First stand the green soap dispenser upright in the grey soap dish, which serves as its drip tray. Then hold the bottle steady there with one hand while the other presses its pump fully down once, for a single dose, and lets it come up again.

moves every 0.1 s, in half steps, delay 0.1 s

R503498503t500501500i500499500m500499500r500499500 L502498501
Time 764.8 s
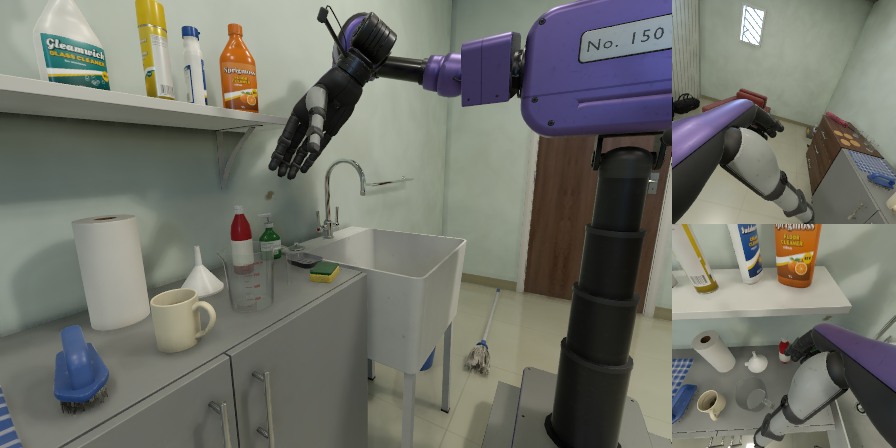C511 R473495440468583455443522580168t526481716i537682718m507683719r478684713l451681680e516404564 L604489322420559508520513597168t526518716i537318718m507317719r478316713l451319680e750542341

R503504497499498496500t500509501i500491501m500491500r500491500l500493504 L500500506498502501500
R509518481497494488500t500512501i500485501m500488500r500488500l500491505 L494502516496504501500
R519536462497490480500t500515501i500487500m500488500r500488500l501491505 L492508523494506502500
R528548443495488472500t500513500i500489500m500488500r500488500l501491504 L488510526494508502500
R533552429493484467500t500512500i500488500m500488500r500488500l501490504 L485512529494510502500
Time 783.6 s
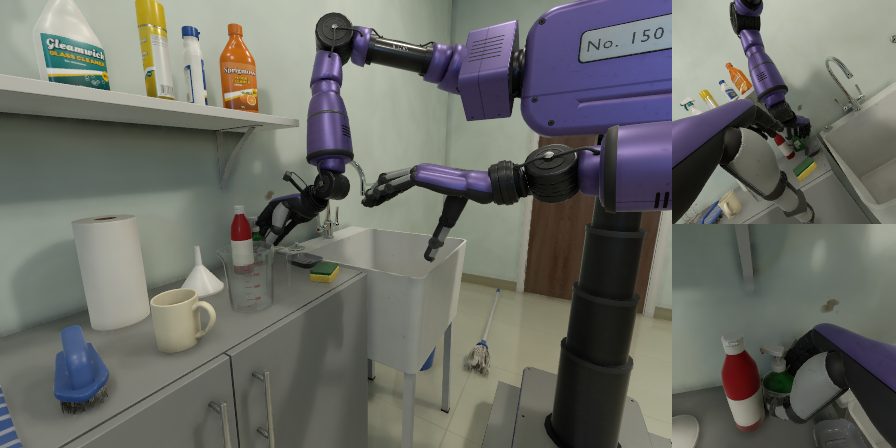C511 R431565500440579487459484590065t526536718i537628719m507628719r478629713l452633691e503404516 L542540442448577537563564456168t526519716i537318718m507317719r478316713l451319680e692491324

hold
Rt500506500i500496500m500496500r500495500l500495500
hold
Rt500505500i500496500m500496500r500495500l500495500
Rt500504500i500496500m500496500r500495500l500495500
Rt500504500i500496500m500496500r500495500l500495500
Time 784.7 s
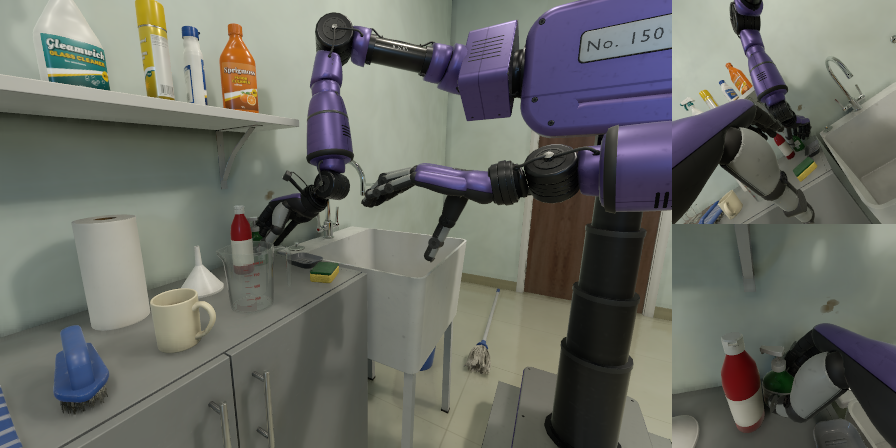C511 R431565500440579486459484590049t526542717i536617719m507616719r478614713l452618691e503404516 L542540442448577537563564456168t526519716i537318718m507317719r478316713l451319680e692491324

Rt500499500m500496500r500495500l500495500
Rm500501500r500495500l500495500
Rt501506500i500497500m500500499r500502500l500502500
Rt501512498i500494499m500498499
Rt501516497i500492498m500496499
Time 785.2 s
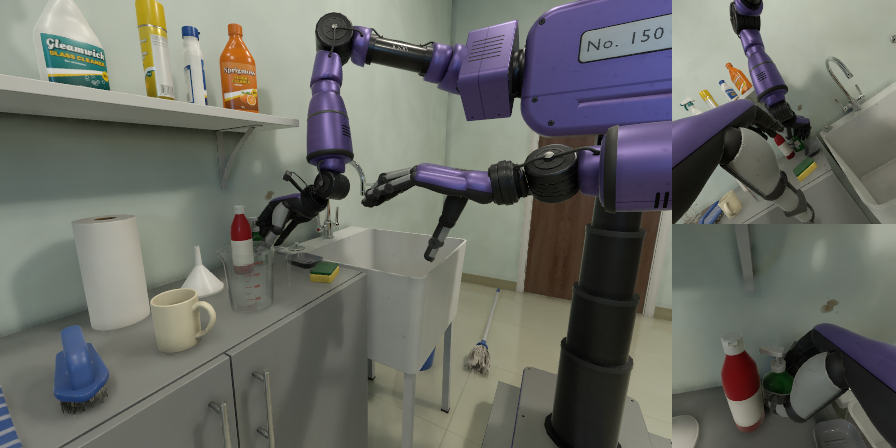C511 R431565500440579486459484590046t526543717i536618719m507615719r478610713l452614691e503404516 L542540442448577537563564456168t526519716i537318718m507317719r478316713l451319680e692491324

hold
R503490503t501514498i500493499m500494499r500499500l500498500
R503476503
R505462503t501514497i500492498m500493498r500498500
R511454501t501515497l500499500
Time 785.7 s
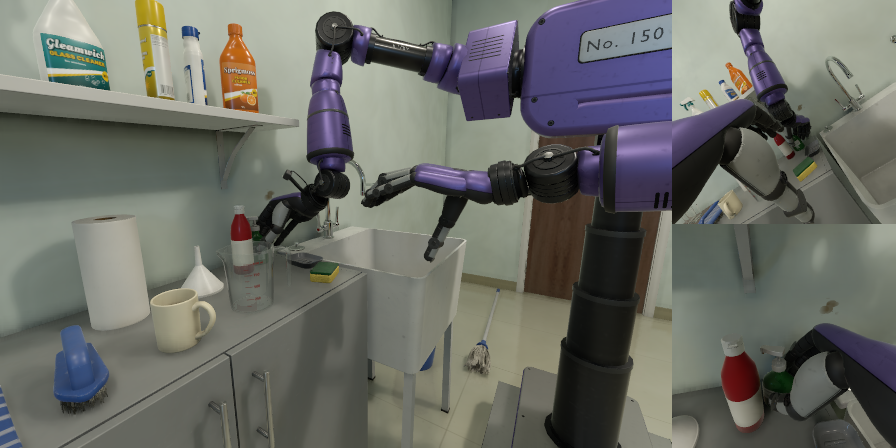C511 R431562500440579486459484590044t526546718i537617719m507614719r478611713l452614691e504400517 L541540442448577537563564456168t526519716i537318718m507317719r478316713l451319680e692491324

R518456499
R525464500
R521478501
hold
hold
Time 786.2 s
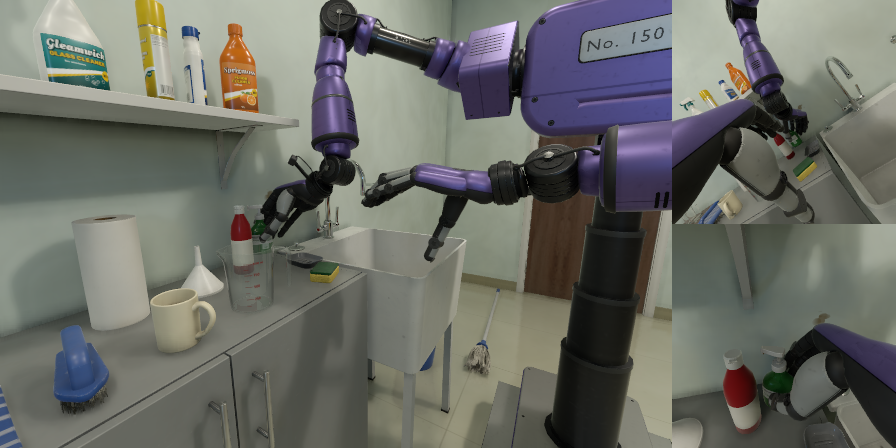C511 R436554499440579486459484590043t526545718i537616719m507614719r478610713l452613691e506394517 L542540442448577537563564456168t526519716i537318718m507317719r478316713l451319680e692491324

hold
hold
R511494503500494500500e496510493
R519494503500486500500
R526494506500480500500
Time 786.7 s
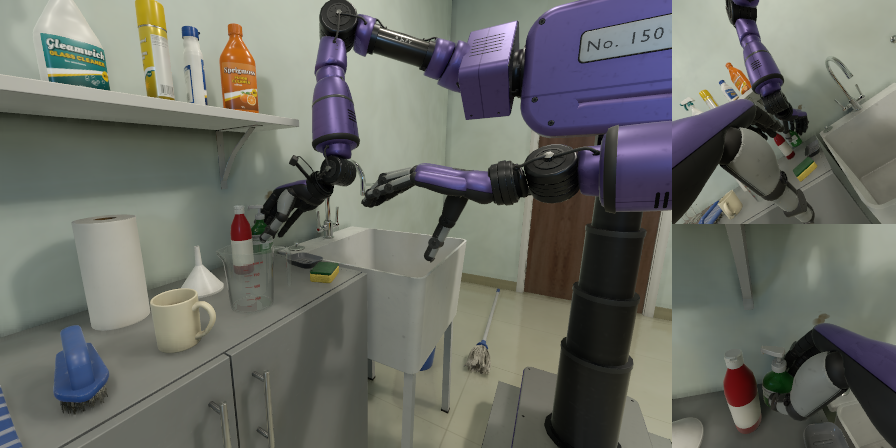C511 R437554499441579485456484588043t526545718i537616719m507614719r478610713l452613691e507393519 L541540442448577537563564456168t526519716i537318718m507317719r478316713l451319680e692491324

R533496506500476500500
R538494504499472502500
R543494505501468502500
R545496505500466500500
R544496503500466500500
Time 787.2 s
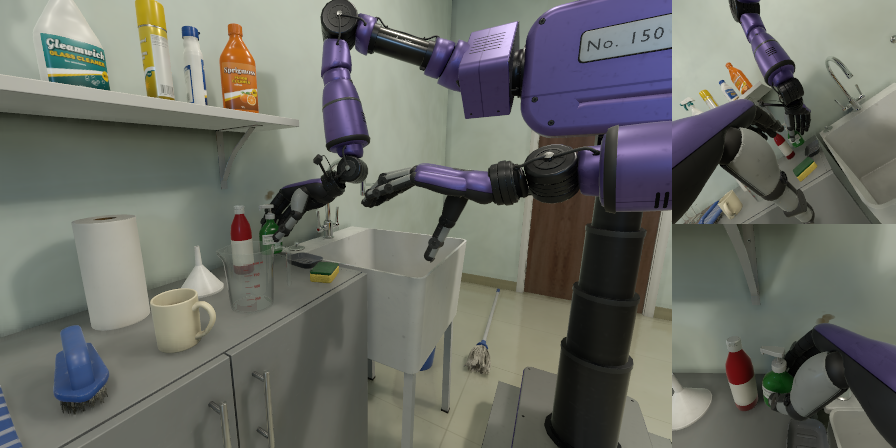C511 R447554498447579469433484573043t526545718i537616719m507614719r478610713l452613691e508391525 L541540442448577537563564456168t526519716i537318718m507317719r478316713l451319680e692491324

R545496505500466500500
R543494505500468500500
R542496503500468500500
R542496503501466502500
R544496503500466500500
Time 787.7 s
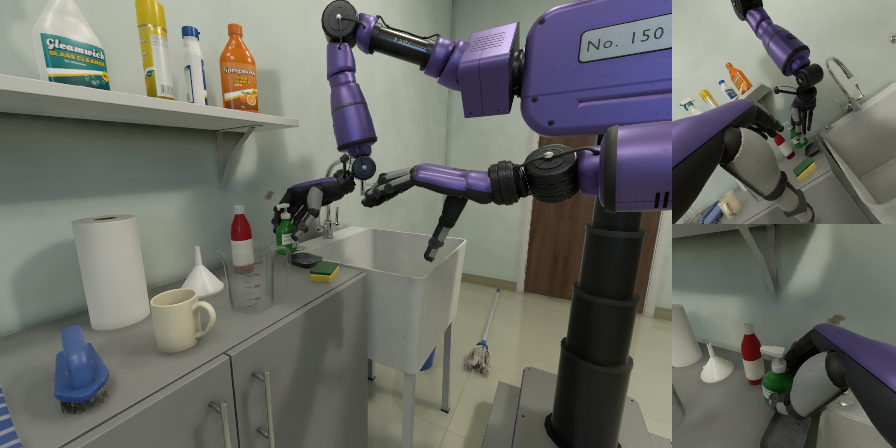C511 R460554497461579453412484546043t526545718i537616719m507614719r478610713l452613691e509390529 L542540442448577537563564456168t526519716i537318718m507317719r478316713l451319680e692491324

R542496501500468500500
R539496500500468500500
R538500502500470500500
R530512503500476500500
R519526503500484500500
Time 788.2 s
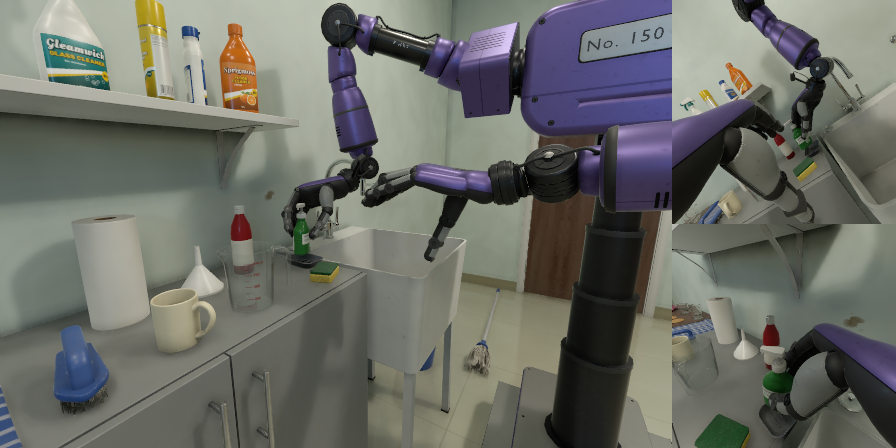C511 R472554495478579443403484516043t526545718i537616719m507614719r478610713l452613691e509391531 L542540442448577537563564456168t526519716i537318718m507317719r478316713l451319680e692491324

R509532504
R503528503
R503522503
R505514503500500500500
R516506498500498500500
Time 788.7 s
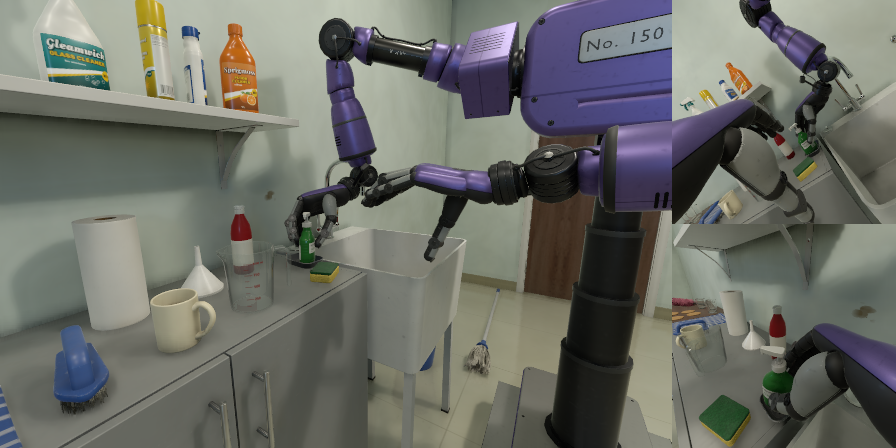C511 R474562495481579442402484511043t526545718i537616719m507614719r478610713l452613691e507399536 L542540442448577537563564456168t526519716i537318718m507317719r478316713l451319680e692491324

R531500494500496500500
R547498490502494499500e496506486
R552498486500492500500e494508485
R551500482499488498500
R548500479499484498500
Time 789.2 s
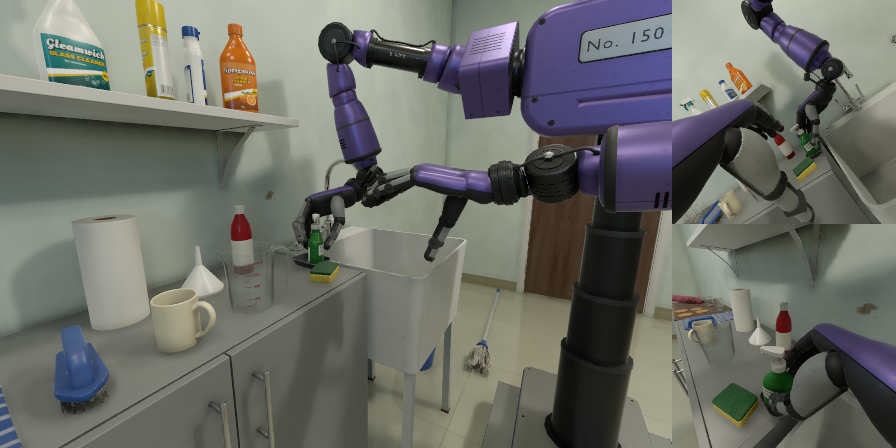C511 R484562492483579441402483506043t526546718i537616719m507614719r478610713l452613691e506401535 L542540442448577537563564456168t526519716i537318718m507317719r478316713l451319680e692491324

R545500476498480499500
R544500472497478497500t502515497i499493499m500493498
R542500472499478496500
R540500473499478498500e495496474
R534498479499482498500e498502476
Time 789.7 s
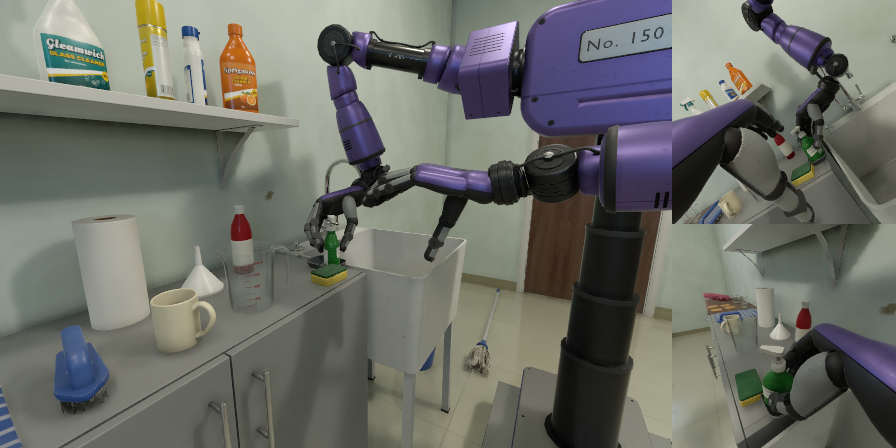C511 R496562484495579439402484488043t527546718i536617719m507614719r478610713l452613691e506402533 L542540442448577537563564456168t526519716i537318718m507317719r478316713l451319680e692491324

R525498485499488498500e499502482
R513500493
R506500498498498499500
hold
hold
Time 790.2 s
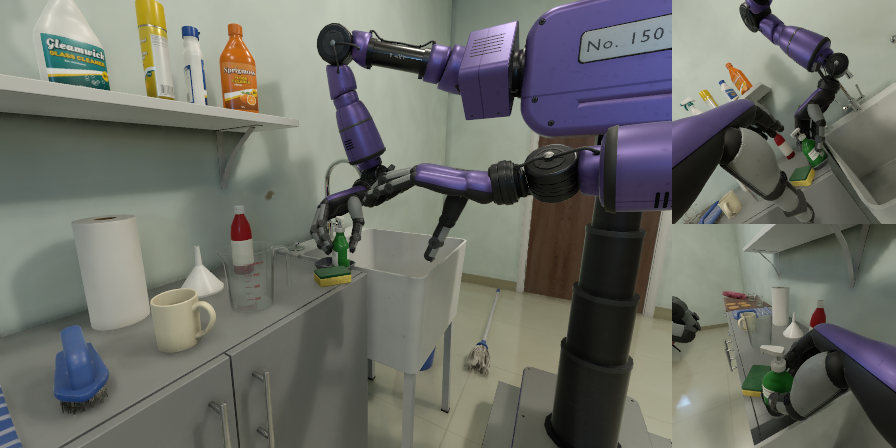C511 R501562481499579439403484480043t527546718i536617719m507614719r478610713l452613691e505403532 L542540442448577537563564456168t526519716i537318718m507317719r478316713l451319680e692491323

Lt501500500i500499500
Lt530485504i501488495m500494500r500499500
Lt583433493i504465482m500471495r499486496l498497498
Lt600382463i508439460m500446483r496462484l493489493
Lt559353429i508445459m501434467r494454477l486477482
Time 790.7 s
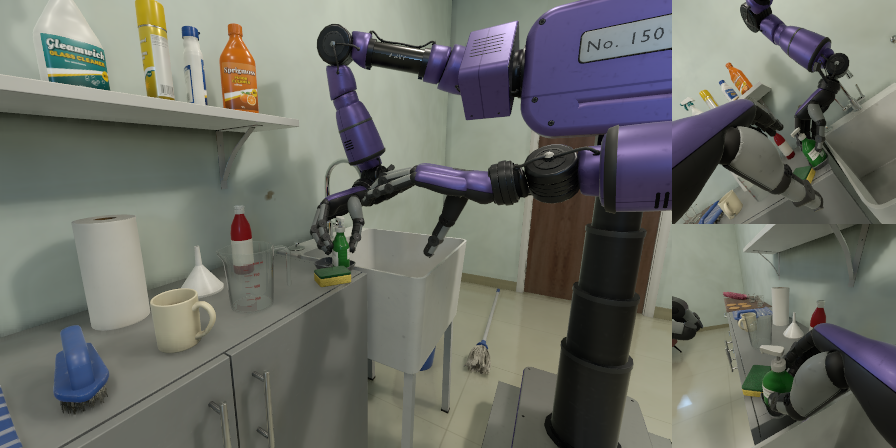C511 R501562481500579439403484480043t527546718i536617719m507614719r478610713l452613691e505403532 L541540442448577537563564456153t593475716i539296709m507295716r477306710l450319680e692492324

Lt486370424m501457474r494462476l483472476
Lt459423453i502490490m501479483r495471475l486474474
Lt478476486i501495494m500489489r498488489l494492491
Lt493499503i502499499m500508507r499499499l498496495
Lt493514519i504517516m500580539r502541528l501516513
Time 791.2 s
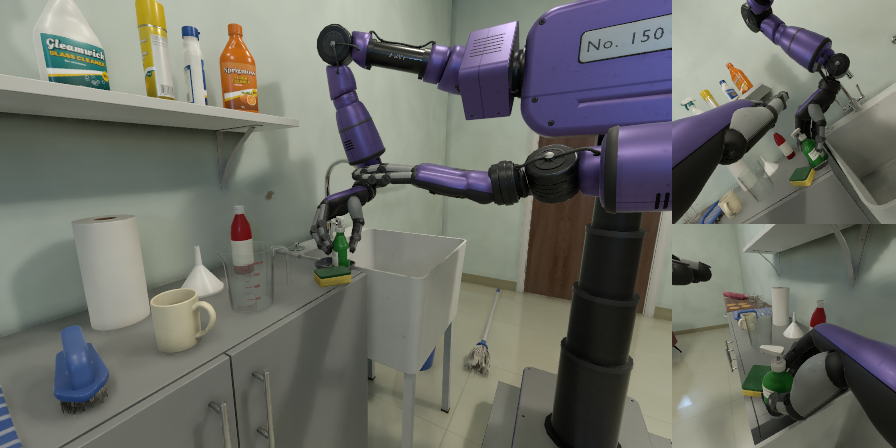C511 R501562481500579439403484480043t527546718i536617719m507614719r478610713l452613691e505403532 L542540442448577537563564456052t603322632i546252674m508236683r470252676l431288654e692492324

Rt500515497m501493498 Lt479524526i504538531m501668510r508635524l510577527
Lt465532524i503547532m502668423r512671453l525635490
Lt466523512m501593393r510617394l527616427
Lt477513504i500518508l529549420
Lt491505499i499507503l507506459
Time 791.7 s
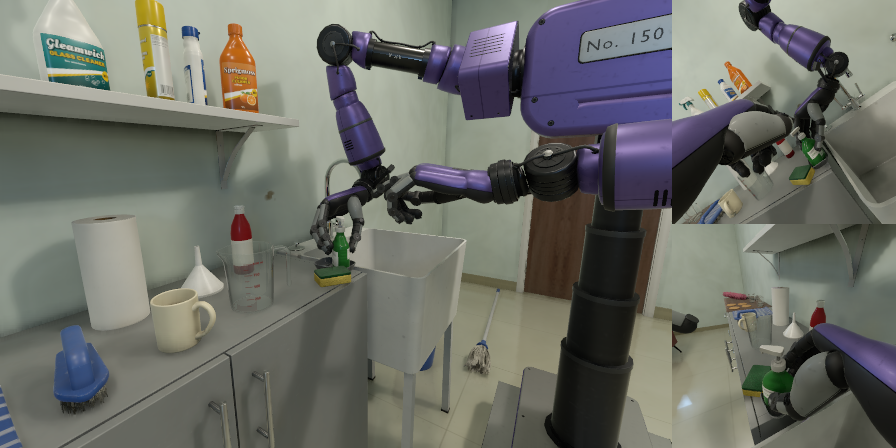C511 R501562481500579439403484480043t527546718i536617719m507614719r478610713l452613691e505403532 L542540442448577536563563456000t562358665i551302710m509430622r483436619l463435623e692491323

Lt498504501m500500495r500499493l500499489
L499502504t500503501l500499496
L489504513l500500497
L475506523l500500497
L461510533l500499497
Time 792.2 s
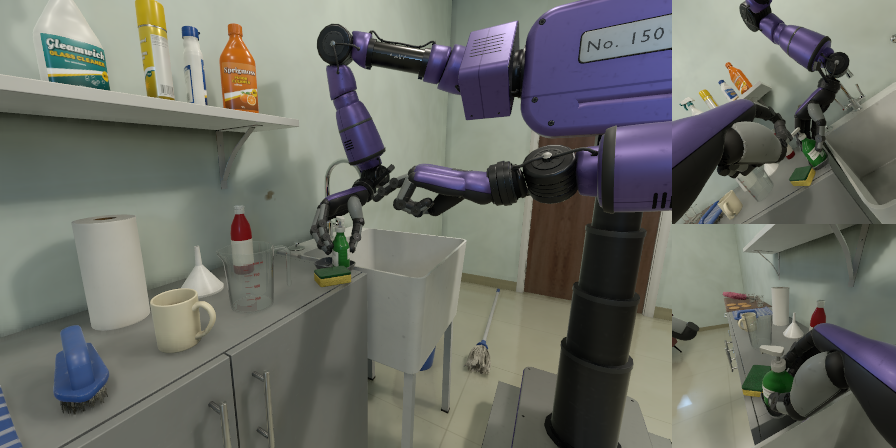C511 R501562481500579439403484480043t526546718i536617719m507614719r478610713l452613691e505403532 L540541443448577537563564456000t557363666i550307713m509430612r483434603l462436598e689491326

L450514540
L439518545
L435520550l500500499
L436522548
L445522541
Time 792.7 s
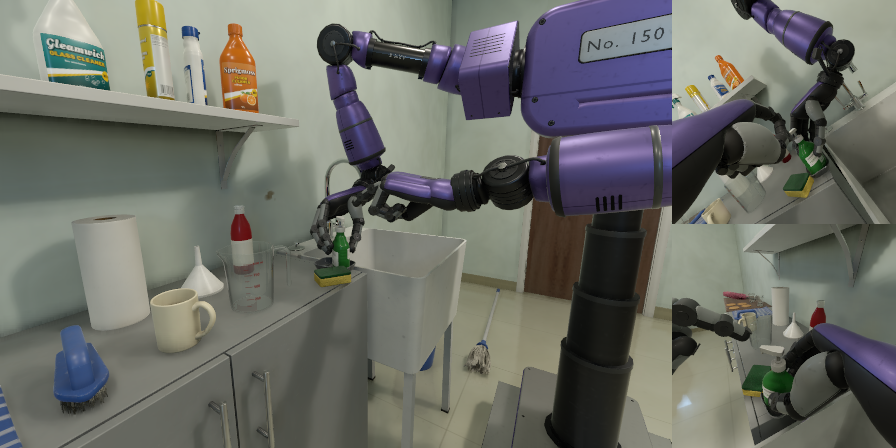C511 R501562481500579439403484481043t526546718i536617719m507614719r478610713l452613691e505402532 L524546455449577538563563455000t557364666i550307713m509430612r483434603l462434595e674489343

L464528528
L482532517
L492532508499496502500
L498530507
Rt499515496 L501530504496498501500i500501500
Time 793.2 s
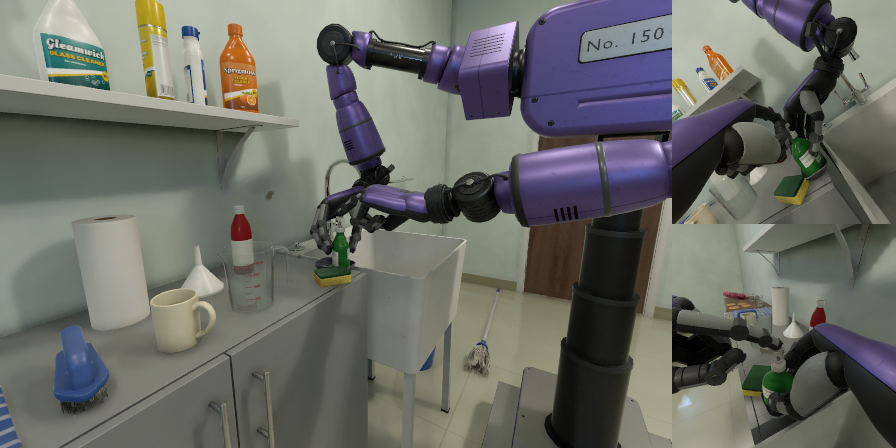C511 R501562481500579439403484481043t527546718i536617719m507614719r478610713l452613691e505402532 L516554461449577537563563455000t557364666i550306712m509430612r483434603l462435595e670493352

L502532501495498497500
L501536502495498495500i500506502
L501540502492500494500i500509503
L503542503
Rt499513497i500491498m501491496 L502540501490498492500i500512505
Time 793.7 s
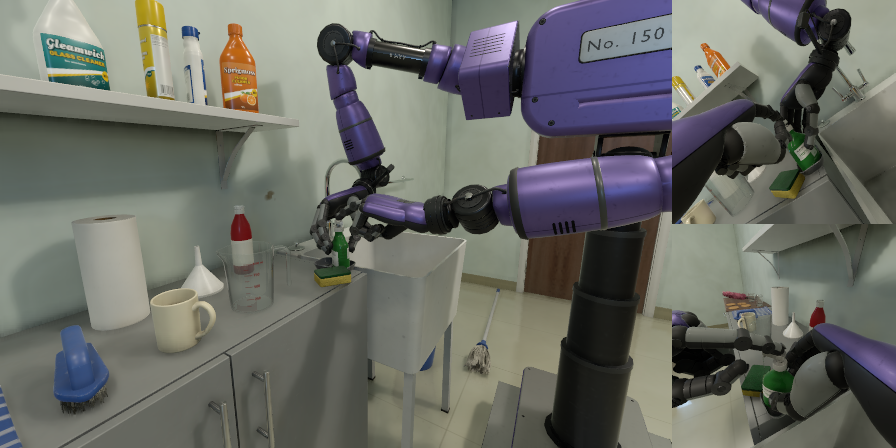C511 R500562481500579439403485481043t526547717i536618720m507615720r478610713l452613691e505402532 L515560461448577537562564455000t557364666i551296707m509430612r483434603l462435595e671497355

L502536501489498490500
Li500519508
Li499522510
Li498525511
L502524508i498527511
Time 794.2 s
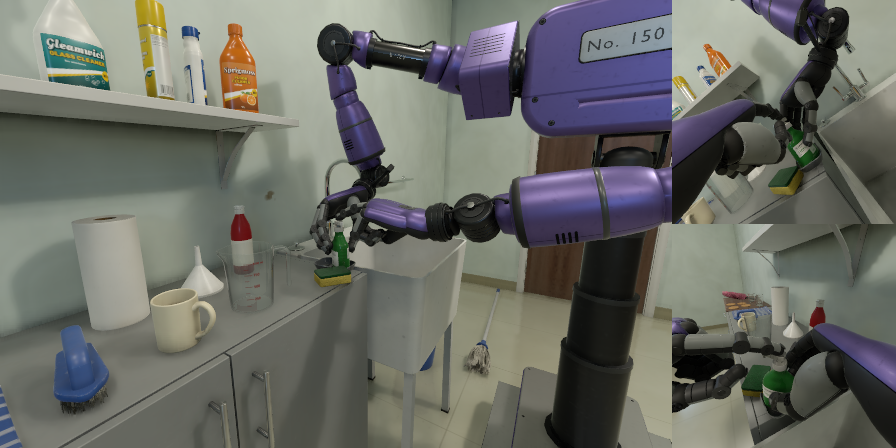C511 R500562481500579439403485481043t526547717i536618720m507615719r478610713l452613691e505402532 L515562460446575538561566456000t557364666i553292705m509430612r483434603l462435595e673500356

Li498528511
Li497530512
Li497532512
Li496533512
Li496534512
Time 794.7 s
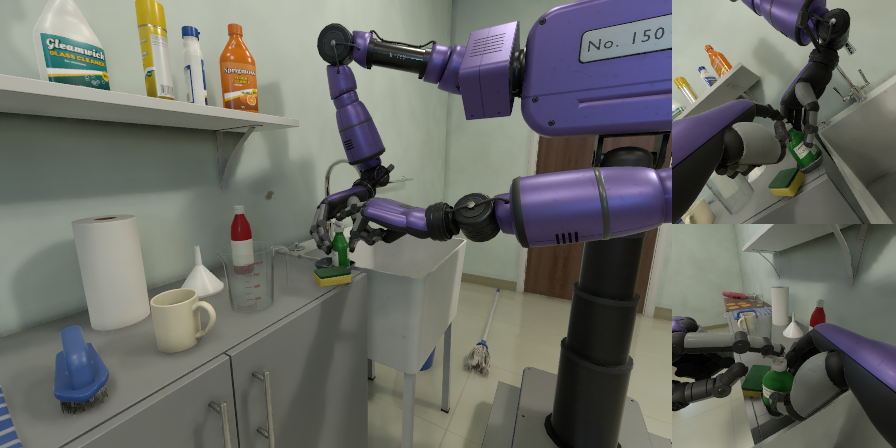C511 R501562481500579439403485481043t526547717i536618720m507615719r478610713l452613691e505402532 L515561460446575539561566457000t557364666i552296707m509430612r483434603l462435595e673501356

Li496536512
Li496538512
Li495540512
Li495541512
Li495542512
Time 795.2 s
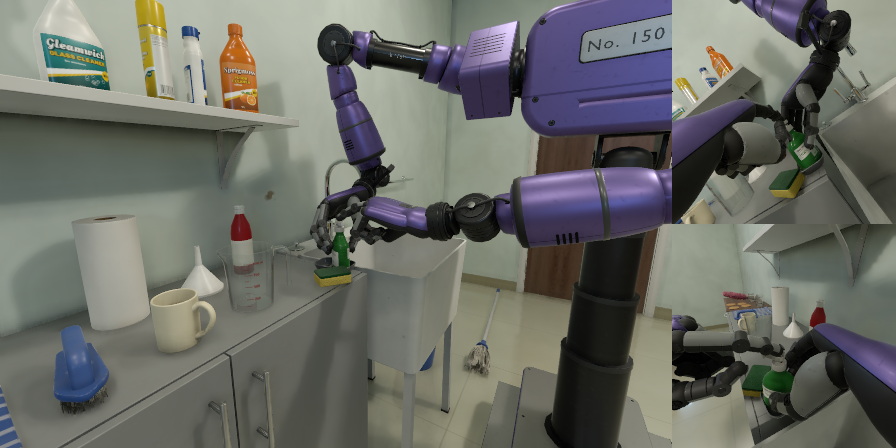C511 R501562481500579439403485481043t526547717i536618719m507615719r478610713l452613691e505403533 L515560461446574539560567457000t557364666i552300709m509430612r483434603l462435595e673501356

Li495543512
R501498502 Li495544512
Li495545512
Li495544511
Li495544511
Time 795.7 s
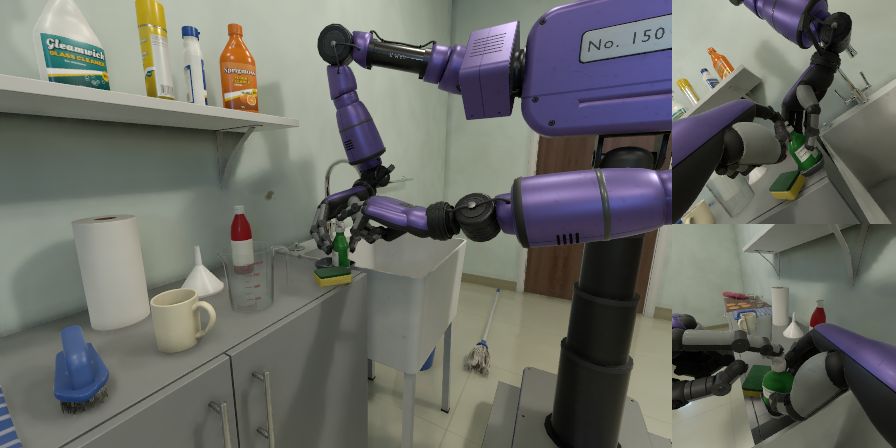C511 R501562481500579439403484481043t526546717i536617719m507614719r478610713l452613691e505403533 L515559461445573540560568458000t557364666i551304711m509430612r483434603l462435595e674502356

hold
hold
L501526504483500484500i494544510
L503506503486500485500i494545510
L503482503489498488500
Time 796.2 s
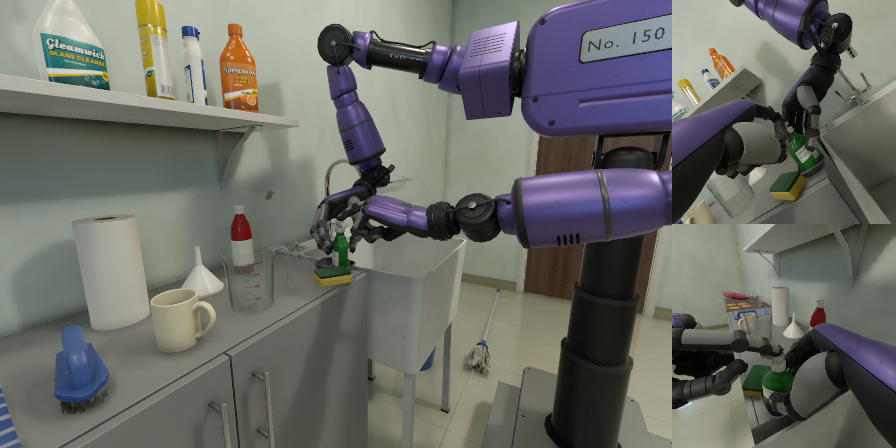C511 R501562481500579438403484481043t526546717i537617719m508614719r478610713l452613691e505403533 L515558461445573540560568458000t557364666i551309713m509430612r483434603l462435595e673501355

Rt501515497i500493499 L504464499490498492500
L507450494492500492500i496527504
L509446485i497519502
L514460474i499503500
L519478468i501486498
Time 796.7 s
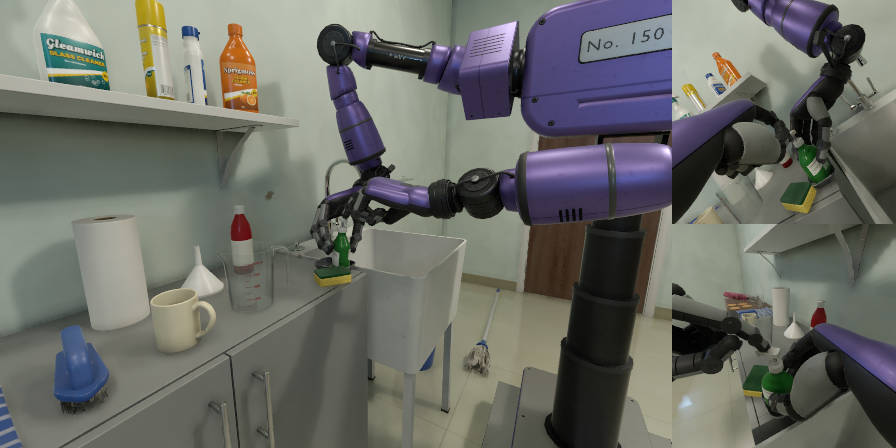C511 R501562481500579438403484480043t526545718i537615720m508613719r478610713l452613691e505403533 L516545458446575538562566457000t557364666i546346720m509430612r483434603l462435595e672491346

L515492478i504469494
Li504470493
Li503480495
hold
Li500498499
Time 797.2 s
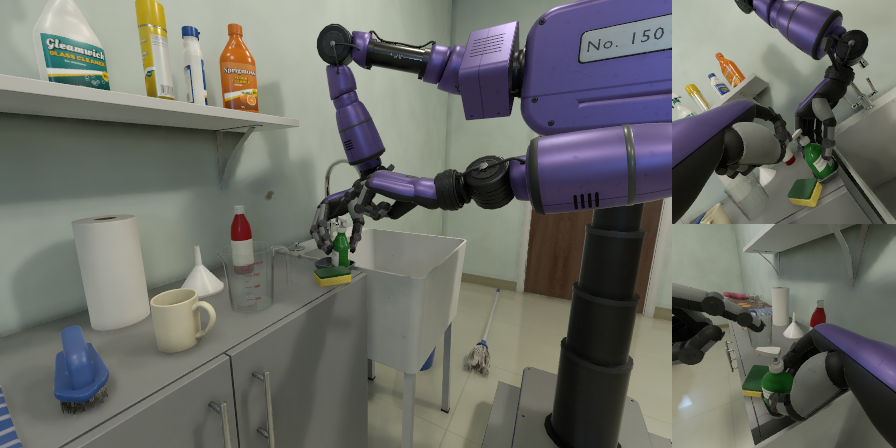C511 R500562481500579438403484480043t526545718i537615720m508613719r478610713l452613691e506402532 L518544454448576538562564456000t557364666i550309713m509430612r483434603l462435595e673487343

hold
L504500501
L506500500
hold
hold
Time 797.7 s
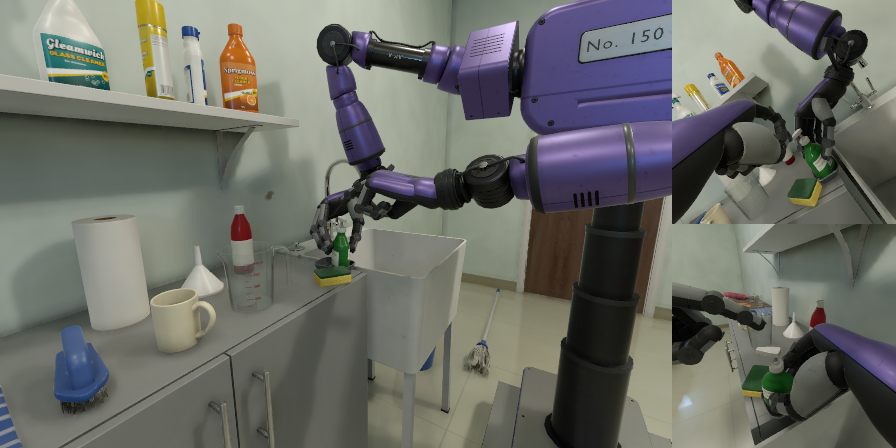C511 R501562481500579438403484480043t526545718i537615720m508613719r478610713l452613691e506402533 L518544453448577537563564456000t557364666i550308712m509430612r483434603l462435595e673487342

hold
hold
hold
hold
hold
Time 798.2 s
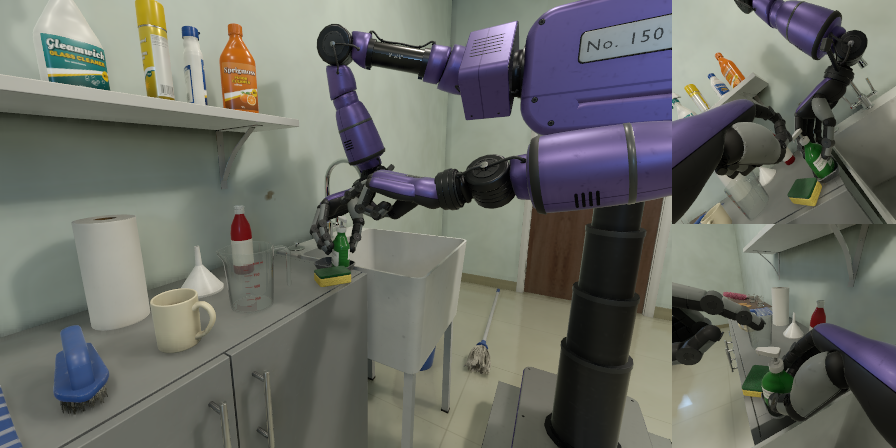C511 R501562481500579438403484480043t526545718i537615720m508613719r478610713l452613691e505402533 L518544453448577537563564456000t557364666i550308712m509430612r483434603l462435595e673487342

hold
hold
Rt502516497
hold
hold
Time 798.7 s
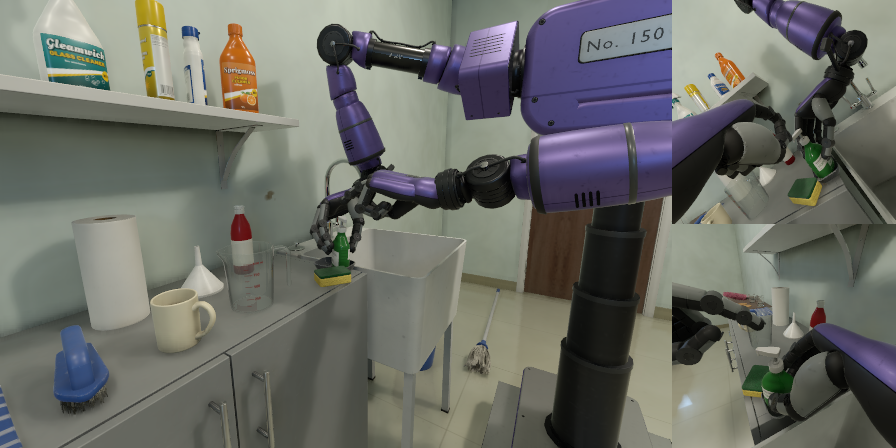C511 R501562481500579438403484480043t526545718i537615720m508613719r478610713l452613691e505402533 L519544453448577537563564456000t557364666i550308712m509430612r483434603l462435595e673487342

L504500501
R490500509500504500500 L509508487500498500500
R479498516500508500500 L513516470498494499500
R471498522500510500500 L518526452497490497500
R467498523502512501500 L524534442499488496500
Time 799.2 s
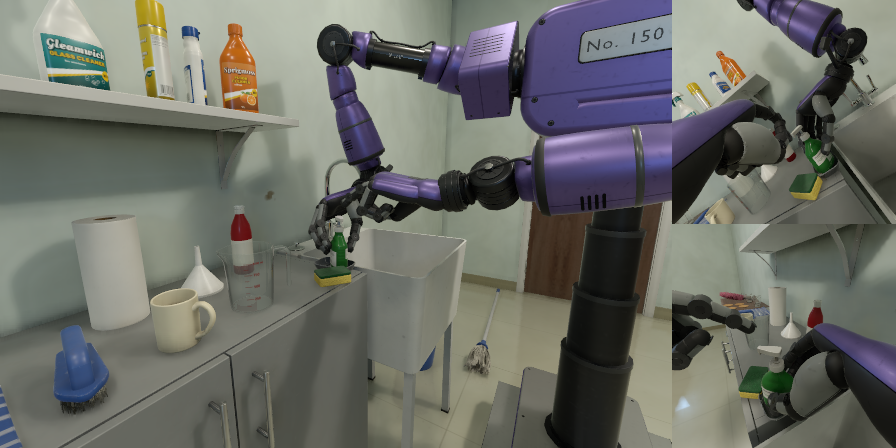C511 R497562483498579438402485484043t527545718i537616720m508613719r478610713l452613691e506402534 L520546448447578534565563457000t557364666i550308712m509430612r483434603l462435595e677491339

R465498524502516501500e500494492 L529546430499486496500
R462498522501518502500e500496492 L531558428498484494500
R464498520501520502500 L528578447497482495500e546562500
R464498522502520501500 L522598472497484495500e541576529
R462498522501520502500 L517604485497484497500e539584548
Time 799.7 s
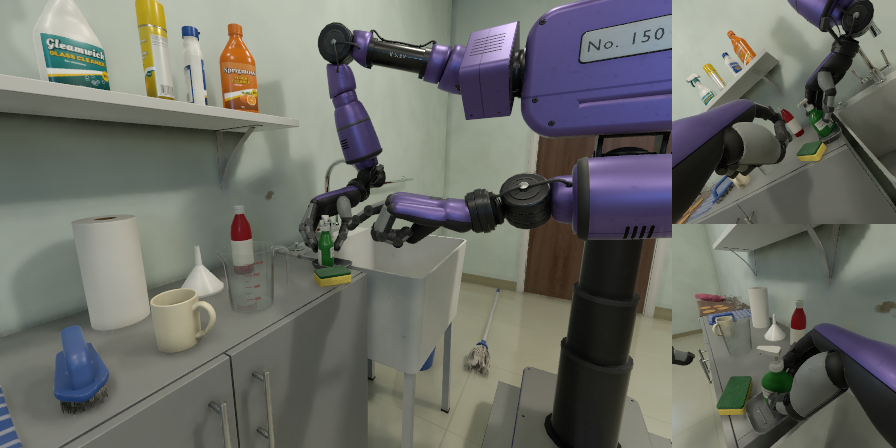C511 R487562488489579440401485500043t528545718i537616720m508613718r478610713l452613691e506400534 L527562431447581525573559466000t557364666i550308712m509430612r483434603l462435595e692509338

R462498522501518502500 L518604483497482495500e538580550
R464498520501514502500 L515592488497486497500e530568550
R462498522501512504500t499516496m500494498 L507576496498492499500e519550549
R463498524501510504500 L502562506e505532542
R463498524501508502500 L498548515e495520536
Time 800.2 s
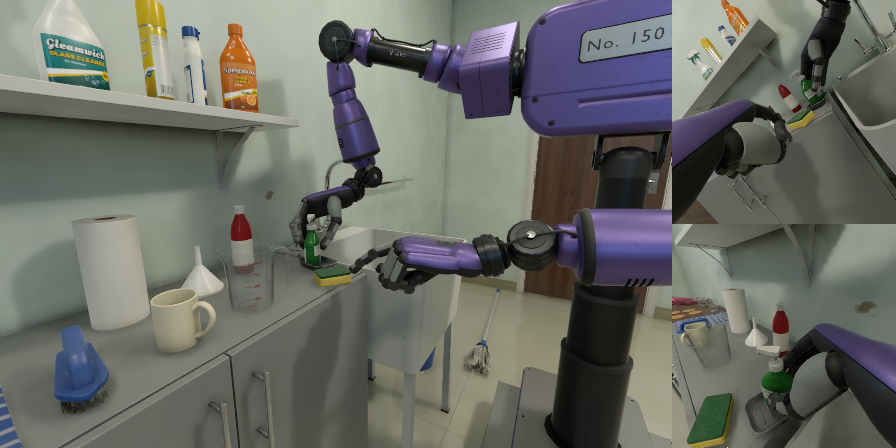C511 R476562494480579442402485514043t527545718i537616720m508613719r478610713l452613691e507400536 L529587426447583519579556473000t557364666i550308712m509430612r483434603l462435595e700526350

R463498524502508501500 L494530526e486512535
R466498521502508501500 L493514535e481506536
R472498520 L491502544498498501500e478502535
R479498516501504502500 L494496547e480502534
R490498511 L498496548e483506531
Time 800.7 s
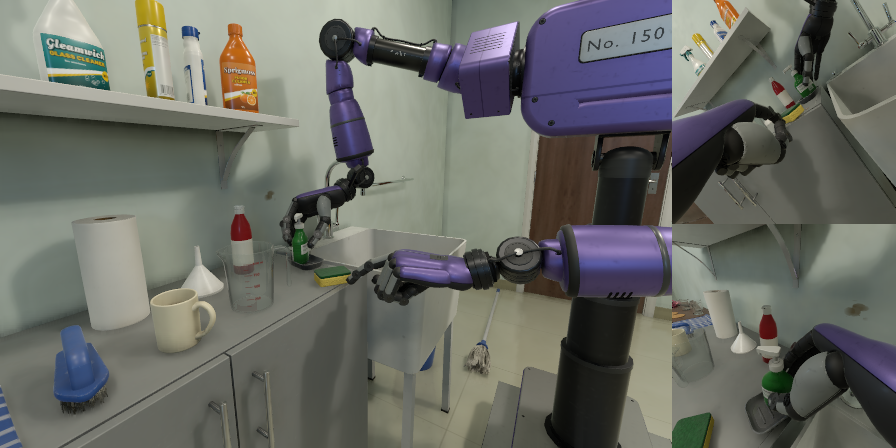C511 R466562499477579443403485519043t527545717i537616720m508613719r478610713l452613691e508398536 L527593435447583518579556474000t557364666i550308712m509430612r483434603l462435595e698530360

L500496548e486506533
R508498498502500501500 L500498548e485504531
R513498493501496502500 L496498549e482502534
R514498490500494500500 L492498548e478496533
R514500490500494500500 L489500544e476494533
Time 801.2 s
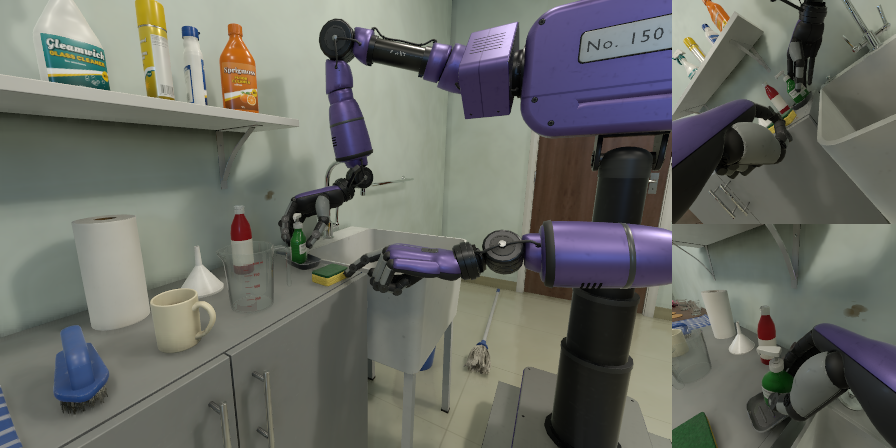C511 R467562499477579443403484518043t527545717i537616720m508613719r478610713l452613691e507398535 L526593447447583518579556474000t557364666i550308712m509430612r483434603l462435595e696533370

R513500493500494500500 L485498539
R513500495 L488498532
R509498496 L495498520
R506498498500498500500
hold
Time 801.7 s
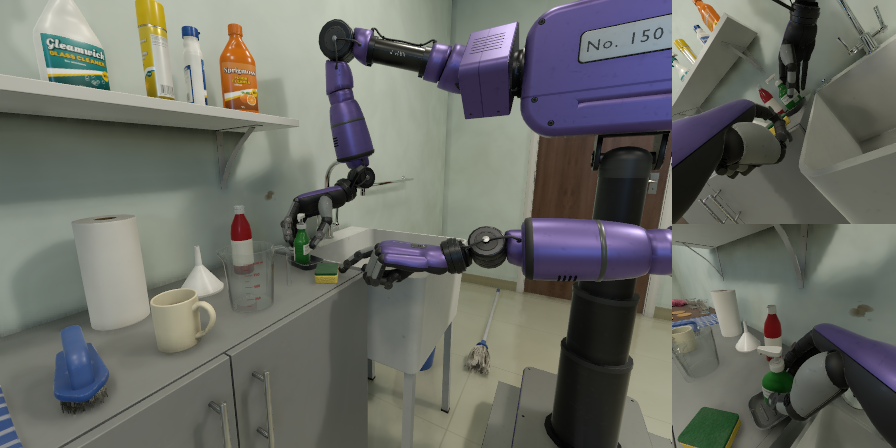C511 R469562497478579443402484515043t527546717i537616720m508614719r478610713l452613691e507399535 L522593455447583517579555474000t557364666i550308712m509430612r483434603l462435595e693533376

hold
Rt499515497m500492498
L501498502
L499496502
hold
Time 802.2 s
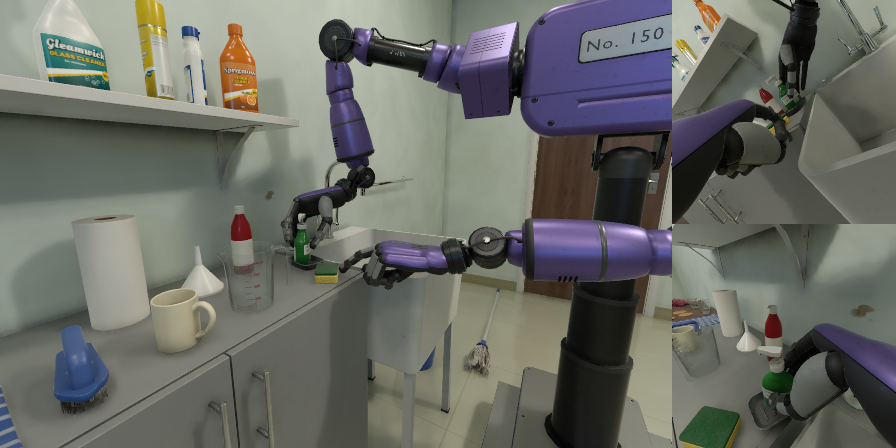C511 R470562496479579443402484514043t526545717i537616720m507614719r478610713l452613691e507399535 L522593455447583518579556474000t557364666i550308712m509430612r483434603l462435595e693533377

L501498504
hold
hold
hold
Rt500507499i500497499m500496499 L511496493
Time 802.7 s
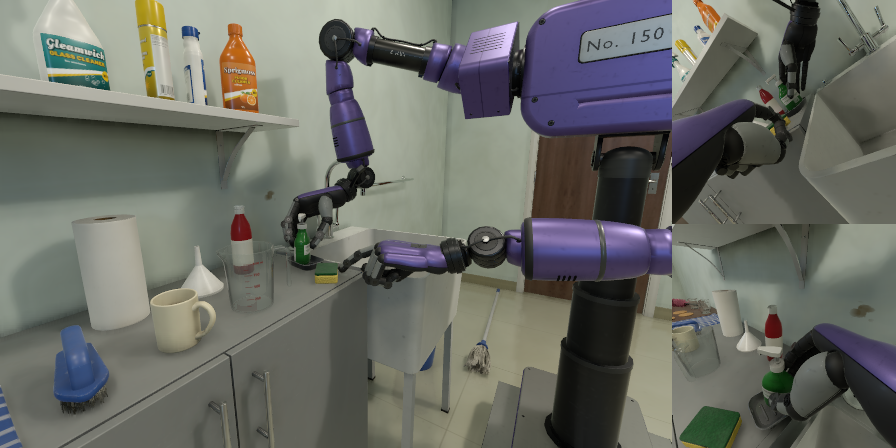C511 R470562496479579443402484514043t526545717i537616720m507614719r478610713l452613691e507399535 L522592455447583518579556474000t557364666i550308712m509430612r483434603l462435595e693533377

Rt500499500i500499500m500499500 L521492486
Rt500499500i500502500m500501500r500502500l500502500 L529484478
Rt500498500i500503500m500503500r500503500l500503500 L530476473501500502500
Rt500497500i500504500m500504500r500505500l500505500 L531468469501498502500
R501496502t500493500i500508500m500510500r500512500l500512500 L535460466501498504500
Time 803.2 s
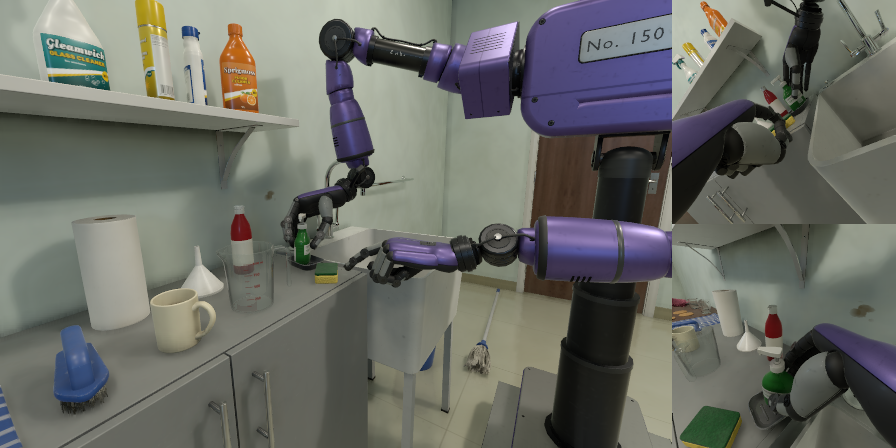C511 R470562496479579443402484514047t526543718i537618720m507616720r478612713l452615691e507399535 L527589450446582517578557474000t557364666i550308712m509430612r483434603l462435595e699535370

R502480506t500486500i500514500m500518500r500521500l500520500 L538452463503500503500
R504464507t501483500i500518500m500520500r500522500l501520500 L539448461503500503500e523484432
R504448509r500516500l501514500 L539446459501498504500e524482434
R503436512500500500500l500508500 L539448459501498504500e527484439
R503424510499500502500t500499500 L537450461501500504500
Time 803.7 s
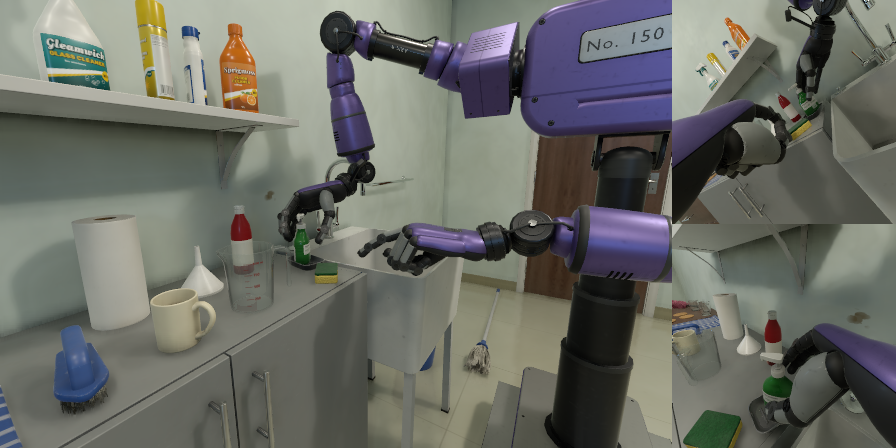C511 R470554498479579443402484514089t526524718i537639720m507640720r478640713l452642691e510388530 L538574437441579517576561478000t557364666i550308712m509430612r483434603l462435595e712537355

R501414504495500505500 L536454464501500504500
R495410495492498508500e527440470 L531460469
R489410490488498511500e525450479 L526464473501498502500
R486412485485498514500e522458490 L519470478
R488414485486500516500e522464496 L517478485500500500500
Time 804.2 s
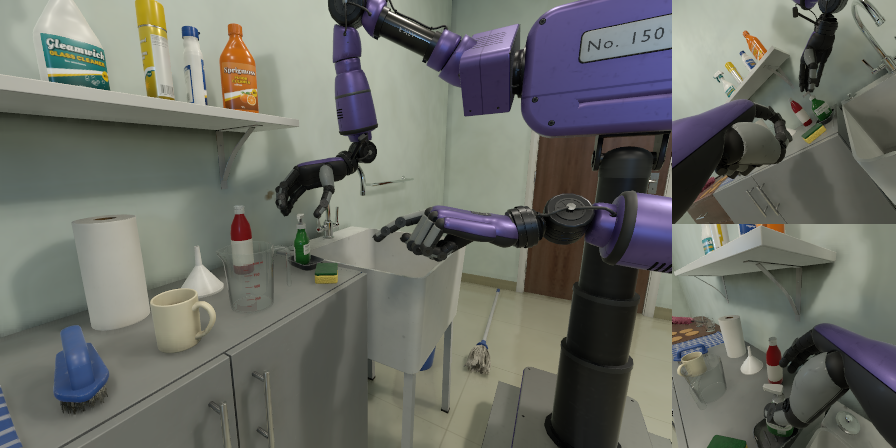C511 R468530496474574439404478515090t526524718i537640720m507640720r478641713l452644691e518372525 L546563428438577517574564480000t557364666i550308712m509430612r483434603l462435595e720536346

R488420487486500516500e520468499 L511486493
R490430486487498514500e516476500 L506496498500500500500
R491442488488498511500e514482505
R492456494490498509500e514482521
R496474499e510492522
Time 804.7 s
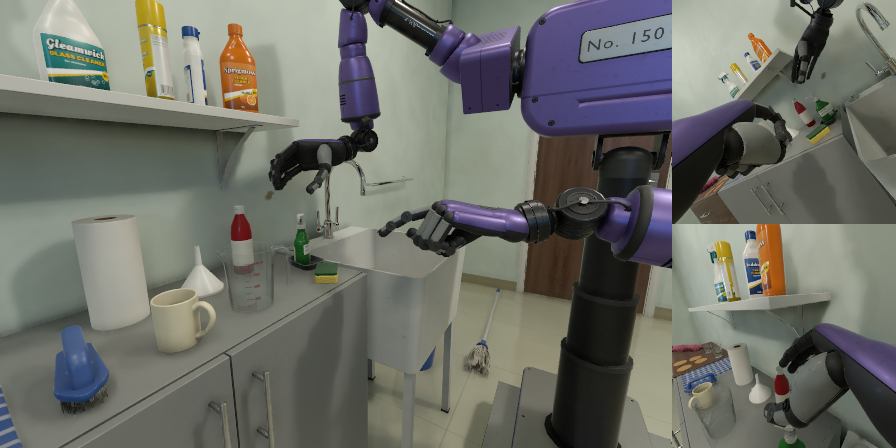C511 R465510492465565432407469518090t526524718i537640720m507640720r478641713l452644691e524363527 L547560426438577517574564480000t557364666i550308712m509430612r483434603l462435595e721535345

hold
hold
hold
R502498501
hold
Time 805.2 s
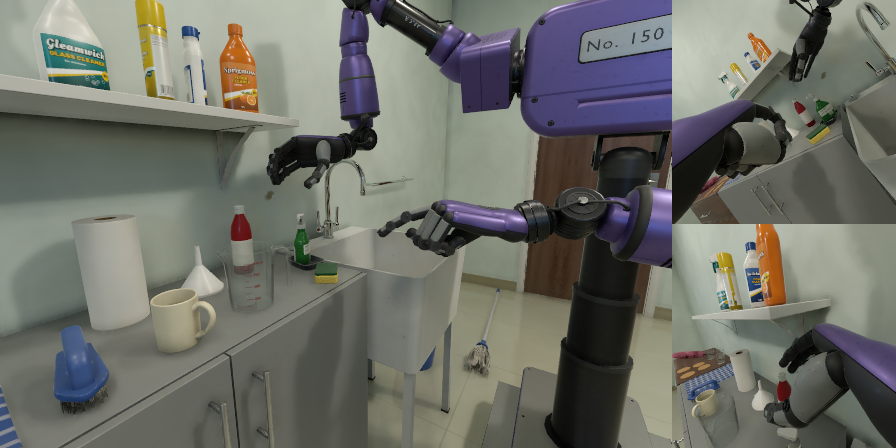C511 R464508492465563431407468518090t526524718i537640720m507640720r478641713l452644691e525363529 L547560426438577517574564480000t557364666i550308712m509430612r483434603l462435595e721535345

L503500503
L503500503
hold
hold
hold
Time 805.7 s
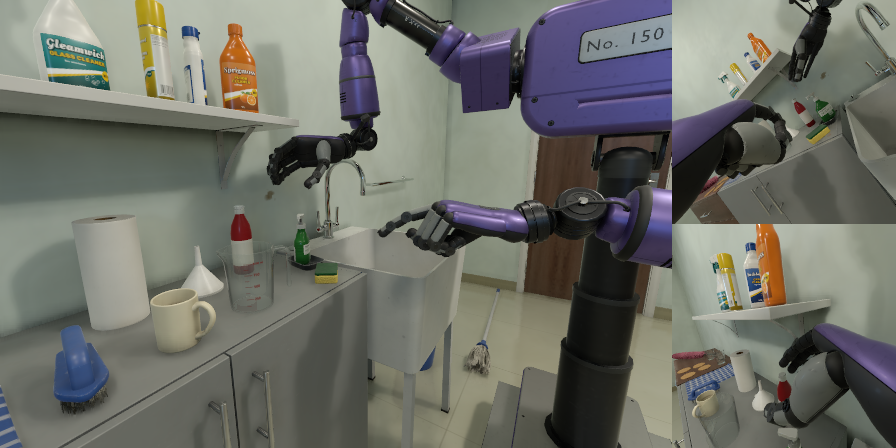C511 R464508491465563431407468518090t526524718i537640720m507640720r478641713l452644691e525363529 L547560426438577517574564480000t557364666i550308712m509430612r483434603l462435595e721536345

hold
hold
hold
hold
hold
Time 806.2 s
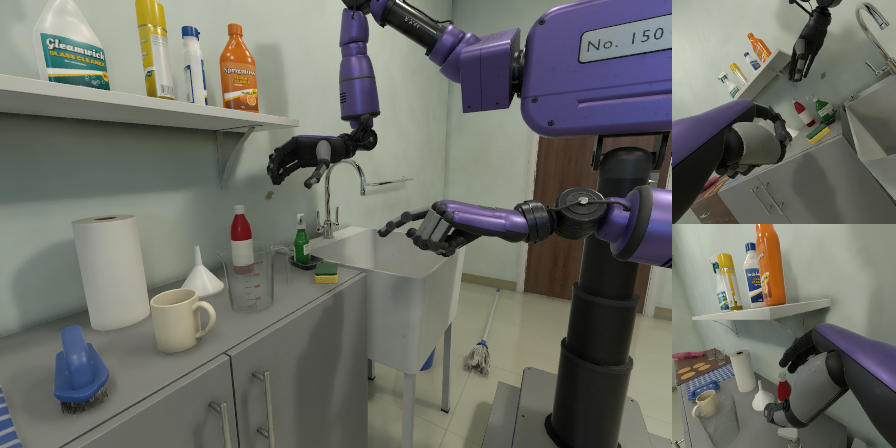C511 R464508491465563431407468518090t526524718i537640720m507640720r478641713l452644691e525363529 L547560426438577517574564480000t557364666i550308712m509430612r483434603l462435595e721536345

hold
hold
hold
hold
hold
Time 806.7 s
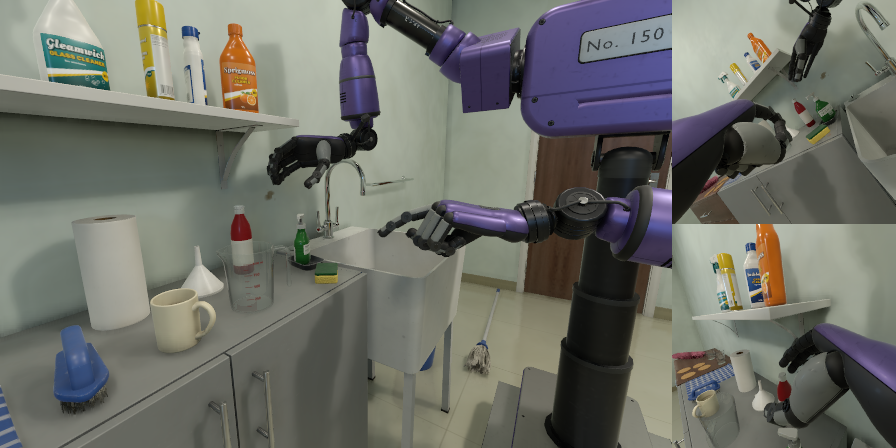C511 R464508491465563431407468518090t526524718i537640720m507640720r478641713l452644691e525363529 L547560426438577517574564480000t557364666i550308712m509430612r483434603l462435595e721536345

hold
hold
